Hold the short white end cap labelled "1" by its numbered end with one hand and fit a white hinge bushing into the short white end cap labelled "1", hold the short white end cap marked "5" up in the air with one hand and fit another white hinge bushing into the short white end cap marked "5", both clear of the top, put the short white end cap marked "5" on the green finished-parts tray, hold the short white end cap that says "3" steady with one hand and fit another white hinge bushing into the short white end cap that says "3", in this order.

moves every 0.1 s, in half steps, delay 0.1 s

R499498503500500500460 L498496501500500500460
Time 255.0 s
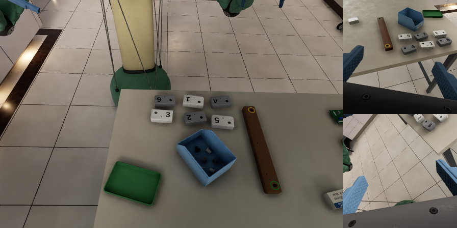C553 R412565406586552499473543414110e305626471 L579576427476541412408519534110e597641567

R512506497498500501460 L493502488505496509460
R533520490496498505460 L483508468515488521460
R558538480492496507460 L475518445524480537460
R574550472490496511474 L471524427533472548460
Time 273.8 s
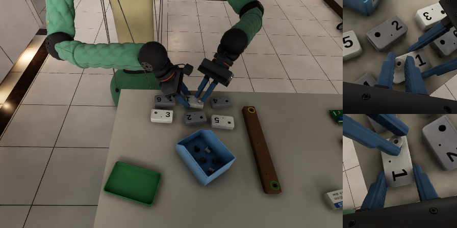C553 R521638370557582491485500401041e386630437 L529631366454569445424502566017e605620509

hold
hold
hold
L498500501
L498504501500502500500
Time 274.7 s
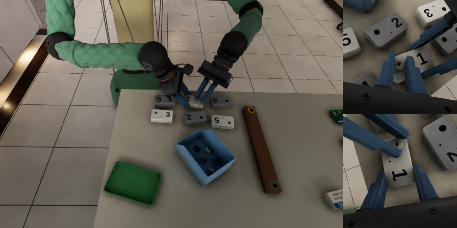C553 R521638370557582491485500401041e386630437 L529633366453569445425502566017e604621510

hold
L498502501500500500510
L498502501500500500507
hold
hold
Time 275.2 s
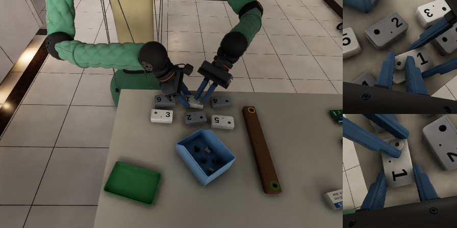C553 R521638370557582491485500401041e386630437 L529633366453569445425502566026e604621510

L498496504
L498492504
L498486501505498497500
L497482499510494494500
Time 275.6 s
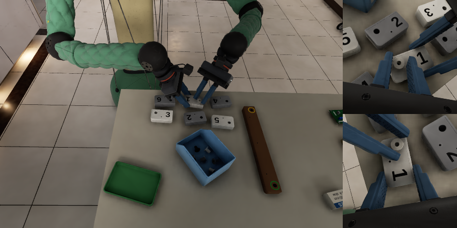C553 R521638370557582491485500401041e386630437 L529633366453569445425501566024e604621510

L497484499513494495500
L498490501508496498500
hold
hold
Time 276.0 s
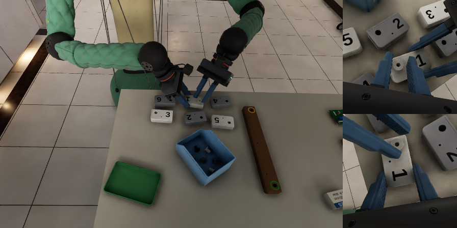C553 R521638370557582491485500401041e386630437 L529631366457574448423499564024e604619506

hold
L497498502499500498483
hold
L497496502500500500500
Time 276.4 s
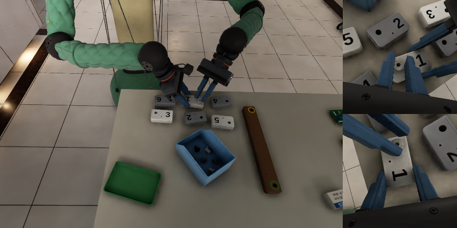C553 R521638370557582491485500401041e386630437 L529631366457574448423500563007e604619506

hold
L499498503
L499502503
L497504502500502500500
L497506502
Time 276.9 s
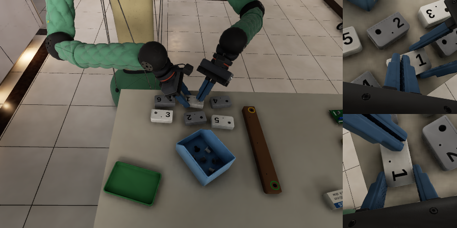C553 R521638370557582491485500401041e386630437 L529631366457574448423499563003e604619506

L497508502
L497512502
L496512500
hold
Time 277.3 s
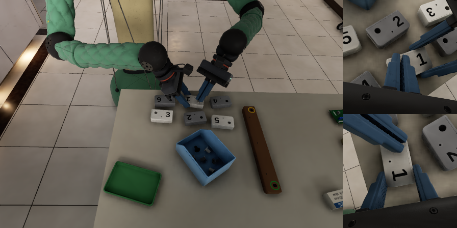C553 R521638370557582491485500401041e386630438 L529633366456574448423499564003e604619507

L498500501
L498492501
L500482504e493504492
L506472510
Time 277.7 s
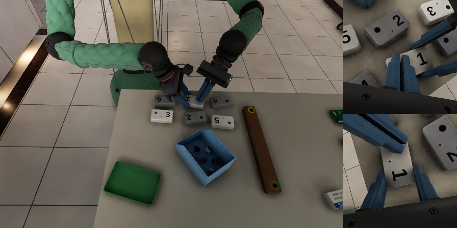C553 R521638370557582491485500401041e386630437 L529633366456574449423499564003e604619507

L510470517
L515470521
L511478519
hold
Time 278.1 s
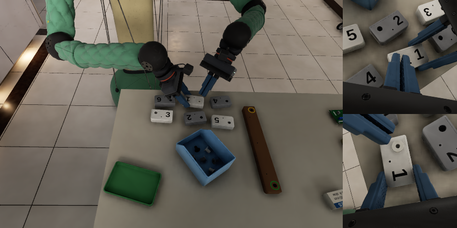C553 R521638370557582491485500401041e386630437 L532627369456574449423499564003e606618509

hold
hold
L497496502
R499496503500500500517 L498496504500500500524
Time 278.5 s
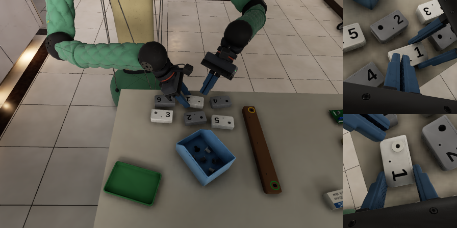C553 R521638370557582491485500401041e386630437 L532627370456574449423499564003e607617509

hold
L498496501
hold
R496494500 L498496497500498500500
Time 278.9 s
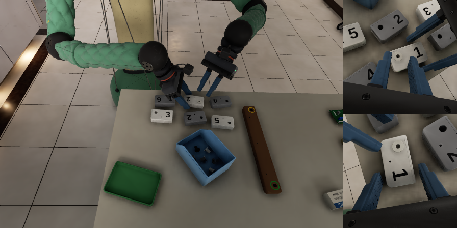C553 R521638370557582491485500401058e386630437 L532627370456574449423499564027e607617509

R488476503 L499492479511488503500
R481454504 L502488457522476506500
R481446504 L502484433532464507500
R488454503 L504482421539456507500
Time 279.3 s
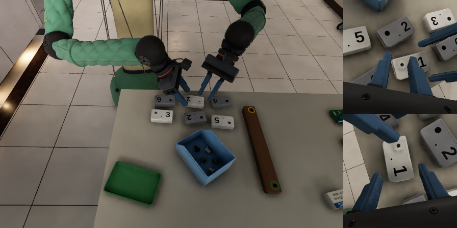C553 R518633370557582491485500401058e384628436 L533626363460578452416490554027e604616503

R492470502 L506478415541450506500
L506478413540446504500
L506478413536446502500
L507476414535446500500
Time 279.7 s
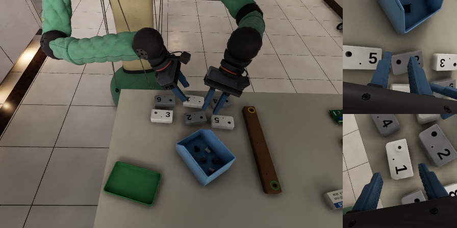C553 R518628370557582491485500401058e383626434 L535623344471589464404475515027e593612481

L507476417534444499500
L506476415530442496500e407444390
Re514502504 L506478415528442493500e400438394
L506482420525444492500
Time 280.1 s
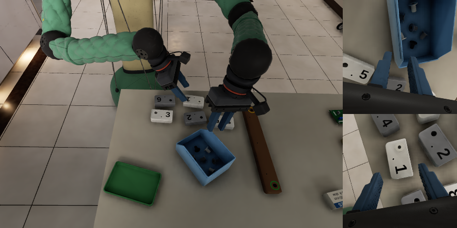C553 R517628370557582491485500401058e383626435 L536619326484596478407477469027e577601459

R499496503 L506494439518456492500
L504506460512468493500
L503506485504484495500
L501500497
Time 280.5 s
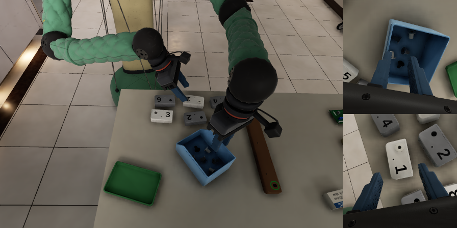C553 R517628370557582492485500401058e384627435 L537619314493599488420487442027e562589445

hold
hold
L495502480500500500500
L494508459
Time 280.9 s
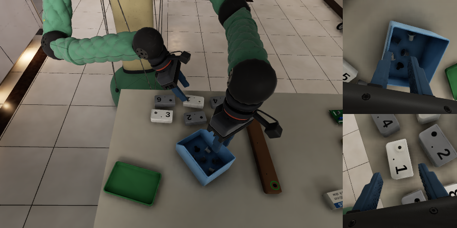C553 R517628371557582491485500401058e384626435 L538619313494599487420487442027e562589444

L491520457502500499500
R497496502 L493536469
L493546481500502500500
R498496501 L496548493
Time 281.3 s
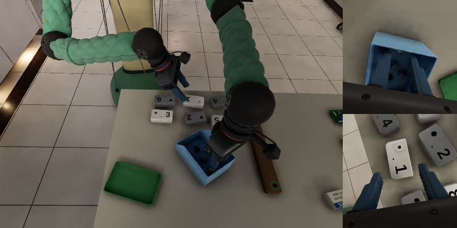C553 R517628370557582492485500401058e384627435 L536626304494599489420488441027e552583438

L496546498
R499496503 L495542499
L495532499
L496522500
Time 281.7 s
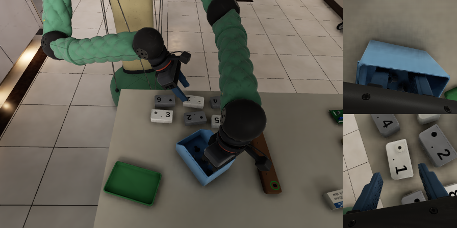C553 R518628370557582491485500401058e384626435 L536636303493599489419488442027e549585437

L497510502
hold
hold
L498496504500498500497
hold
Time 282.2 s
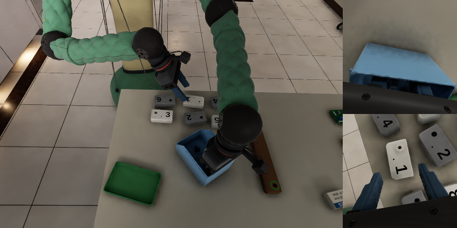C553 R518628371557582491485500401058e384626435 L536638303493599488419488442027e548586437

hold
hold
L498496504498500501497
hold
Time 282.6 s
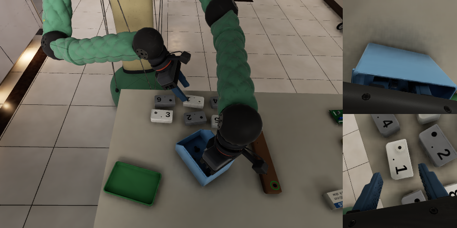C553 R518628370557582491485500401058e384626435 L536638303494599489420488441024e548586437

L498496504500500500497
hold
L498496504500500500497
hold
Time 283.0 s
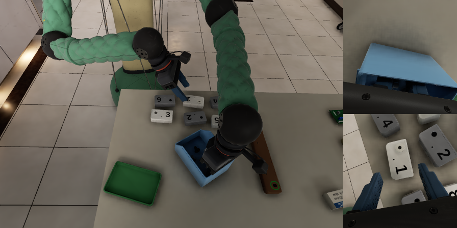C553 R518628371557582491485500401058e384626435 L536638303493599488420488441018e548586437

L495494503
L487494505499502498500
L481494507
L479496508500502500500
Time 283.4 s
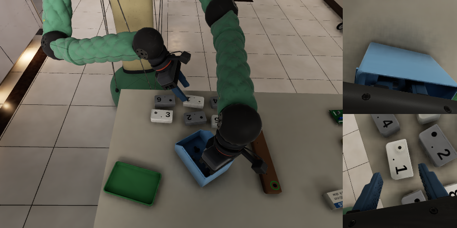C553 R518628370557582491485500401058e384626435 L535638303494599488420488442017e548586437

L485496506
hold
hold
L498496504
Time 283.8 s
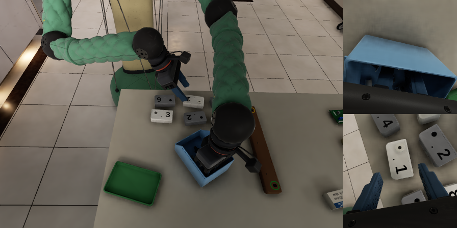C553 R518628370557582491485500401058e384626435 L532638303494599488419488443017e547587437

hold
L498496504500500500508
hold
hold
hold
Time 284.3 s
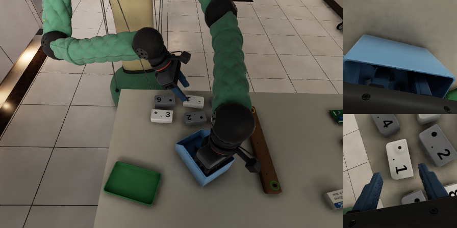C553 R518628371557582491485500401058e384626435 L532638303494599489419488443025e547587437

L499496503499494503500
L500496500501486506500
L502496499502480508500
L502496499502478508500
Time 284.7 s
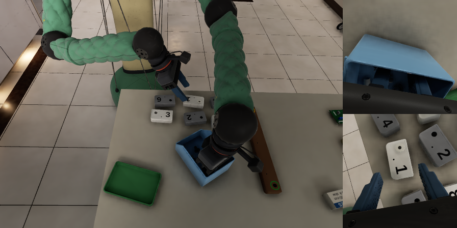C553 R518628371557582491485500401058e384626435 L532638303491599489423486437025e547587437

L500496500501484506500
hold
hold
hold
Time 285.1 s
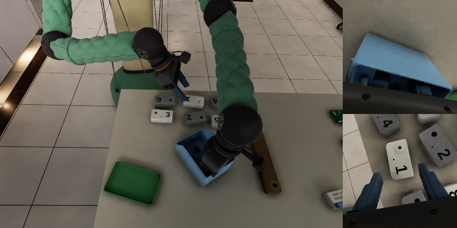C553 R518628371557582491485500401058e384626435 L533638302489599489430484430025e546586436

L498496504498500501475
hold
hold
hold
hold
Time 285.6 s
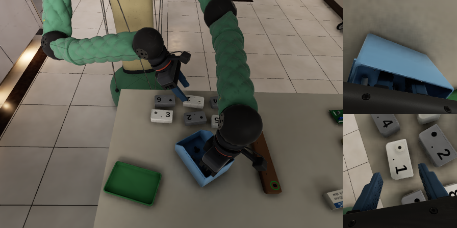C553 R518628370557582491485500401058e384626435 L533638302489599489430484431016e546586437

hold
L499480505
L501452509e481476483
L502426515e490478487
L499414522
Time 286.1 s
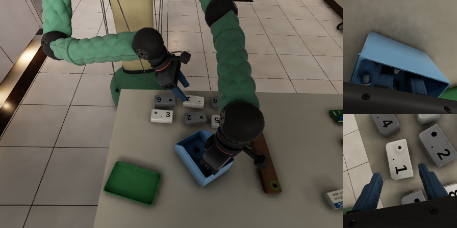C553 R518628370557582492485500401058e384626435 L533634303489599488430484430016e548586437

L502414531495508503500
L509426543485522506500
L523446554474534511500
L526470556466540513500
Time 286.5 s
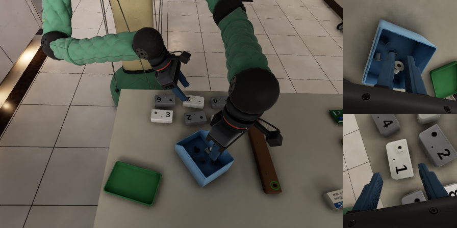C553 R517628371557582492485500401058e384626435 L535618309486598484425479437016e559588442

L531484556462542511500
L530488554458544508500
L528486555455544506500
L529486557454542504500
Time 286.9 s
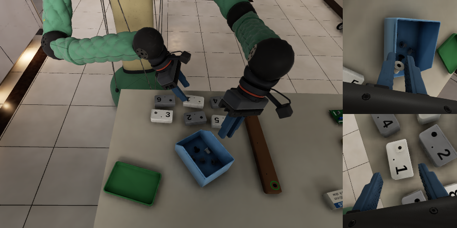C553 R518628371557582491485500401058e384626435 L541613320472589465413461470016e577601459

R497496502 L532486558453538502500e546554582
L532486558452536501500e540554583
R508498490 L531486556450534497500e535550584
R528500472500498500500 L534484557446534495500
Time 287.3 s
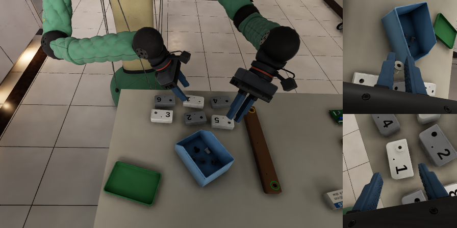C553 R517628371557582491485500401058e384626435 L548610332458574447411456510016e590613479

R548500455500496500500 L534484557448530494500
R563502442500494500500 L535486559447528492500
R569500436500494500500 L532484558444524491500
R569500436e600450480 L531484556446520490500e501548576
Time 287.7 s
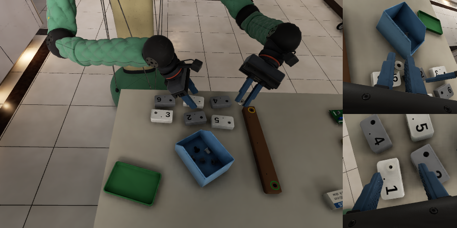C553 R527629361557582494488500401058e394621431 L555607344447552433415471544016e598621500

R563500442497496499500 L529484553450516490500e491546563
R548500455 L522488541461512493500
R527496470499498498500 L510492524476506495500
L502496511489502497500
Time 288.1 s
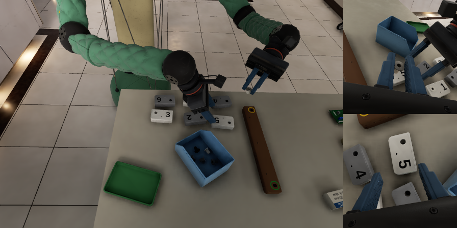C553 R540630349557582495491500400058e410611427 L562605355441531425420495560016e599629515

L498494504
hold
R499496503
L499498503
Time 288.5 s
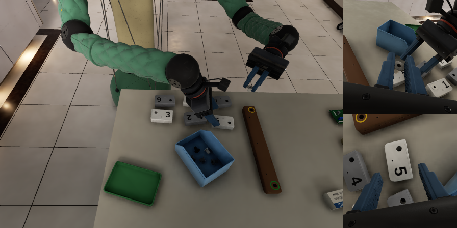C553 R542630347557582496492500400058e412610427 L562604356441528424421499561016e599631517

R499498503
R502514503
R506530503498502501500
R513538502
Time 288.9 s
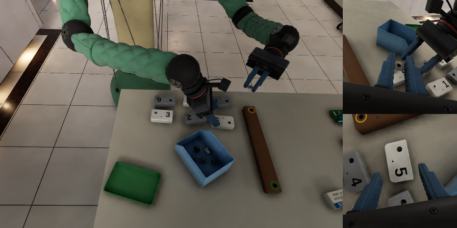C553 R543631348557582495492500400058e413610427 L563605356441528424421499561016e599631517

R517532501
R510518501
R501502502
hold
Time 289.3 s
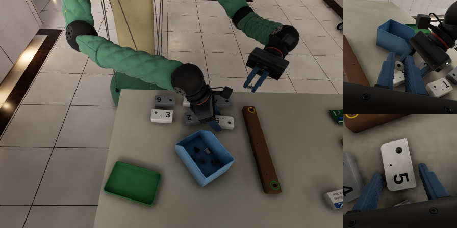C553 R546638347557582495491500400058e416611429 L563605356441528424421499561016e599631517

R497496502
R497496502500500500460 L498496501
R498496501500500500460
R498496501500500500460
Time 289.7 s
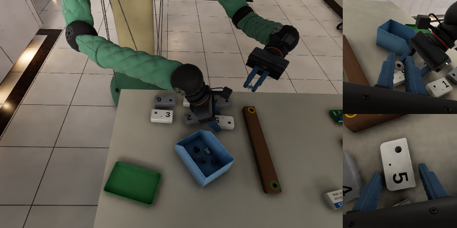C553 R545638347557582494491500400052e415611429 L563605356441528424421499561016e599631517

R498496504500500500490
R498492504500500500490 L495496499
R498476501500500500490 L484496484504504507500
R498456501 L471500466510506513500
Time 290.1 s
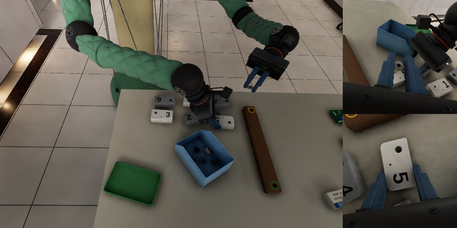C553 R545638348557582495491500400041e415611429 L562605356441528424421499561016e599631517

R498440501e518476492 L460506452515508517500
R497438502500502500500 L457514451515508517500
R498438504500504500500 L467524464509504511500
R498442504500506500500 L479528480
